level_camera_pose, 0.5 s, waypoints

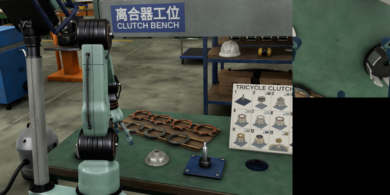R -183 675 1344, 1 100 -1, -86 1 51, 142, tips 0 -82 147, 71 41 147, -71 41 147. Base. Camera 772, -2 34 94, 100 7 0
R454669586501600499414501551142t500500500i500500500m500500500 B500500500

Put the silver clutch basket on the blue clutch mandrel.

R419677602500600499414501551142
